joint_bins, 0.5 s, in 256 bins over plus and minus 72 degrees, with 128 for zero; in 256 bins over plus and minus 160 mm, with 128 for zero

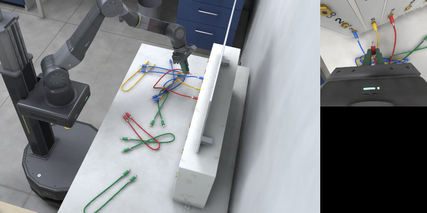R joints -37 48 69 -24 52 67, 653 285 943, 36 -12 -92, -29 -96 1, 13. Torso joints 430. Base. Camera 805 -1040 2190, -13 64 -76, 96 27 6

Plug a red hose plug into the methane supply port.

129 137 107 138 130 94 0 128 128 128 128
